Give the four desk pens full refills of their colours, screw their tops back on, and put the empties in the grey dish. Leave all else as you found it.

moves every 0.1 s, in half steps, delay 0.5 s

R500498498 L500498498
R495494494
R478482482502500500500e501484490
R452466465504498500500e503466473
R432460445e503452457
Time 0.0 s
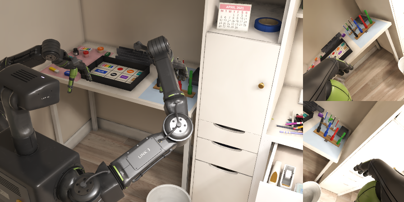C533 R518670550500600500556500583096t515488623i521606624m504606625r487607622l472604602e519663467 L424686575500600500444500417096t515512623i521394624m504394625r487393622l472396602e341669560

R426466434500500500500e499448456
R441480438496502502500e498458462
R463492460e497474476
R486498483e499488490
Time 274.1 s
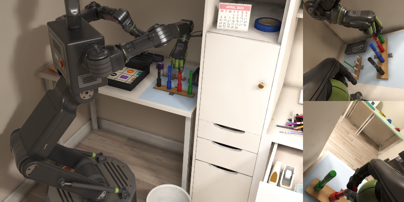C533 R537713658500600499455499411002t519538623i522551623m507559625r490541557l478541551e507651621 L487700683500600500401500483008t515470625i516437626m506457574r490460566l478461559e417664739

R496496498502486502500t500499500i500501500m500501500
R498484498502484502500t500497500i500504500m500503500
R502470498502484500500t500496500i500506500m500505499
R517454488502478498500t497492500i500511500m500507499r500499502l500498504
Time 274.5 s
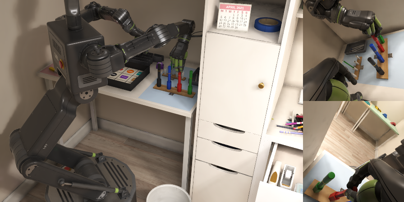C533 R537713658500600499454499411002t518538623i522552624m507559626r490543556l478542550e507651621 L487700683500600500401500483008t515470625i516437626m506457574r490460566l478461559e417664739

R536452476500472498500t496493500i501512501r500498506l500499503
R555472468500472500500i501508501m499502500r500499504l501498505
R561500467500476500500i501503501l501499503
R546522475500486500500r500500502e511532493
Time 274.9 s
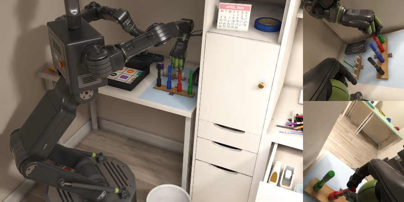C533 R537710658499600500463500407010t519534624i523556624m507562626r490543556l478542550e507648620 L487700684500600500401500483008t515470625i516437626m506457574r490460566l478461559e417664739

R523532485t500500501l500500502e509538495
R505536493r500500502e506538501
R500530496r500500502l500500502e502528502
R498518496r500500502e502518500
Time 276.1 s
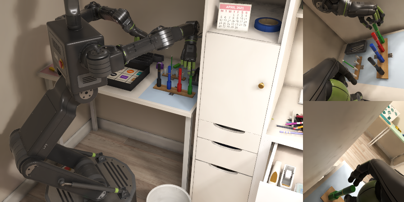C533 R550712651500600500484500401025t515527625i524567625m506567625r490541565l479539559e511653616 L487700684500600500401500483008t515470625i516437626m506457574r490460566l478461559e417664739

R500498496
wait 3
Rt500506500i500496500m500495500
R498498496500496500500
Rt500506500i500495500m500495500
R498498496500496500500t500505500i500495500m500495500e503508494
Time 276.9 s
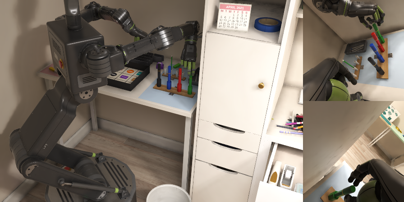C533 R550712651500600500484500401025t515527625i524567625m506567625r490540566l479539559e511652616 L487700684500600500401500483008t515470625i516437626m506457574r490460566l478461559e417664739

R498498496500494500500t500505500i500495500m500495500
R498500496500494500500i500495500m500495500
R500498496502488500500t500507497i499498499m500498498
R500498496502476500500t501518493i498493497m500493496r500500498l500500498
R500498496500444500500t503527488i498489495m499489494r500500497
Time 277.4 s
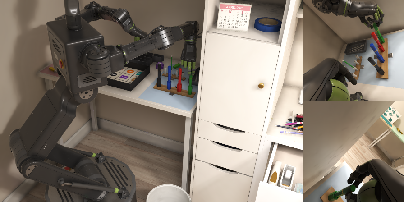C533 R550712651500600499487499401012t515534625i524561625m506560625r490540566l479539559e512653615 L487700684500600500401500483008t515470625i516437626m506457574r490460566l478461559e417664739

R500496496500414500500t503529487i498487495m499487494r500500497l501500497
R500496496500398500500r500500497
R500496496500388500500t499528486i497486494r500500497l501500498e528462426
R502496496500384500500m500491495r500500497l500500498
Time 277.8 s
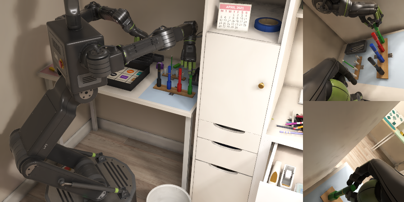C533 R550713651500600500497500400007t516536624i524559625m506558625r490540565l479539559e514651613 L487700684500600500401500483008t515470625i516437626m506457574r490460566l478461559e417664739

R502496498502382500500t497528487r500500497l500500498
R502496498502382500500
R500498498502382500500t498527487m500489494r500501497l500501498
R500498498500382500500
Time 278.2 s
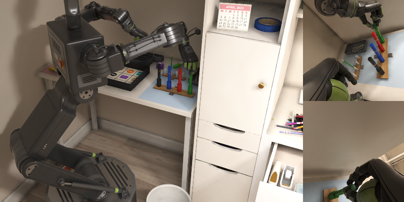C533 R550713651500600500564500423004t520538624i524559625m506555624r490540561l479539556e519642600 L487700684500600500401500483008t515470625i516437626m506457574r490460566l478461559e417664739

R498498498500384502500
R498496498502398502500i497487495r499501499l500501499
R498496498504414500500
R498498500502426502500
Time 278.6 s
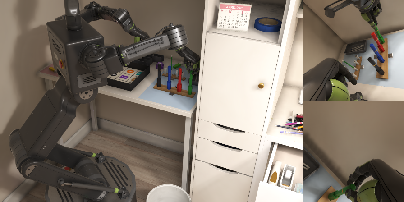C533 R550712651500600500600500500005t517538624i524558625m506557625r490540558l479540553e524637579 L487700683500600500401500483008t515470625i516437626m506457574r490460566l478461559e417664739

R500498500500442502500t499526488r500502499l500501499e500508482
R500498500502470500500
hold
hold
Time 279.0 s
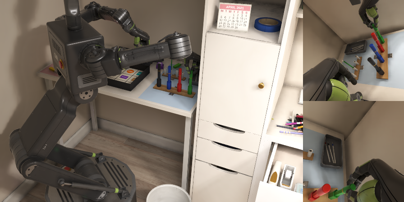C533 R550712651500600500572500569005t517538624i524558625m507558625r490541557l478541552e525639562 L487700683500600500401500483008t515470625i516437626m506457574r490460566l478461559e417664739

hold
hold
R496498500
hold
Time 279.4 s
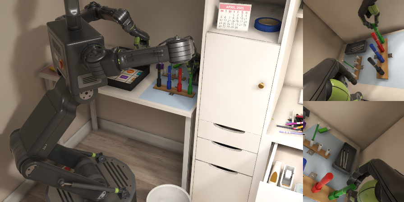C533 R550712651501600501552499586005t516538624i524558625m507558625r490543556l478542551e525640559 L487700683500600500401500483008t515470625i516437626m506457574r490460566l478461559e417664739

hold
R496498500500502502500t500521491i497490496m499489495
R496498500500506502500t500508497i499496498m500496498
R496498500500508500500t500499500i500501500m500501500
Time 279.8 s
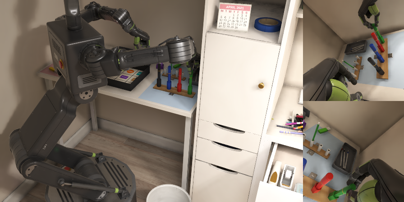C533 R550712651501600501552499585005t515538624i524558625m507558625r490543556l478542551e525640559 L487700683500600500401500483008t515470625i516437626m506457574r490460566l478461559e417664739

R498498500498516500500t501497500i500503500m500503500
R498498498498542500500t501496500i500505500m500504500e502500516
R498498498500570500500t501492500i500508500m500507500r500499502l500499501
R498498500500588500500t500494500m500505500r500498506l501498505
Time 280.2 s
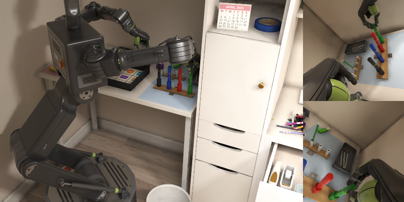C533 R550712651500600501554500584006t514538624i524558625m506559625r490543556l478542551e525640559 L487700683500600500401500483008t515470625i516437626m506457574r490460566l478461559e417664739

R500498500500604500500i500502500m500502500r500499504l500498504
R500498500498616498500r500497504l501498505e493492601
R500498500498622498500r500498504l501499504
R500496500498622498500i499499501l501500504
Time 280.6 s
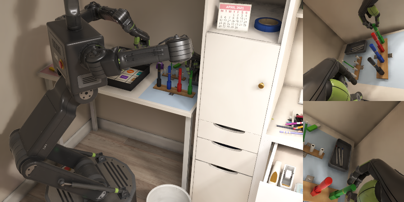C533 R549712651500600500576500565017t515532624i524564625m506564625r490543556l478542551e525639562 L487700683500600500401500483008t515470625i516437626m506457574r490460566l478461559e417664739

R498498498500622500500r500500502l500500502
R496498498500622500500r500500502
R498500496498620500500
R498498498500616500500r500501501
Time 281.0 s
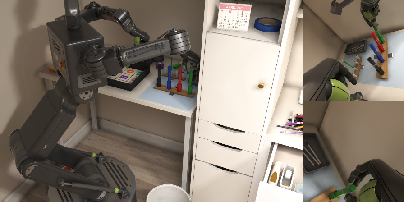C533 R550712651500600500599500489022t515528624i524566625m506566625r490539563l479539557e524639581 L487700683500600500401500483008t515470625i516437626m506457574r490460566l478461559e417664739

R498498498500602500500
R498498496500588500500
R499500494500570500500e466524554
R500498496500538500500
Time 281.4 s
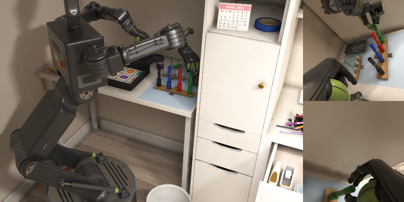C533 R550712651500600500553500415022t515528624i523565626m506566625r490539565l479539559e519646602 L487700684500600500401500483008t515470625i516437626m506457574r490460566l478461559e417664739

hold
R500498496
hold
hold
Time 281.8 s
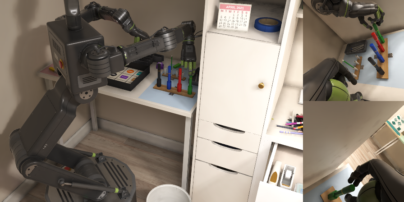C533 R549713651499600499488499401022t515528624i523565626m506566625r490540566l479539559e512653615 L487700684500600500401500483008t515470625i516437626m506457574r490460566l478461559e417664739

hold
R500498496
R502498496
hold
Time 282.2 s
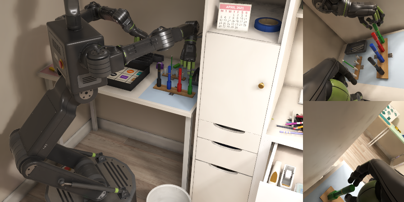C533 R550712651500600499484499401022t515528624i523565626m506566625r490540566l479539559e511654616 L487700683500600500401500483008t515470625i516437626m506457574r490460566l478461559e417664739

hold
R497498494502498500500t500502501i500495500m500497501
R497498494502496500500t500503501i500494500m500496501
R500496496500496500500t500504500i500494499m500495500
R498498496500496500500t500506500i500496500m500494500
R498498496500494500500t500502500i500499500m500499500
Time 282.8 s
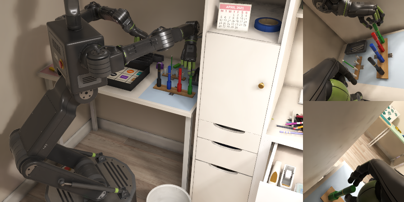C533 R550713651500600499484499401022t515528624i523565626m506566625r490540566l479539559e511654616 L487700684500600500401500483008t515470625i516437626m506457574r490460566l478461559e417664739

R498498496500486500500t501506498i500497499m500498498e507500493
R500498498500456500500t501511496i499494498m499495497r500500497l501500498
R500498498500426500500t501515495i499492497m499493497e527474451
R500496496500404500500t501514495r500500497l501500497
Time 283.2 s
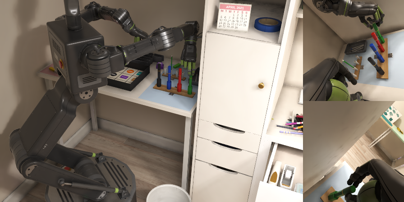C533 R550712651500600500486500401013t515532625i523559625m506561626r490540566l479539559e512653615 L487700683500600500401500483008t515470625i516437626m506457574r490460566l478461559e417664739

R500498496502392500500t501515495i498492497r500500497
R498498496500384500500m500494497r500500497l501500498
R498498498500380500500t500516494i498491497m500494497r500500497l500500498
R498498498500380500500r500500497l500500498
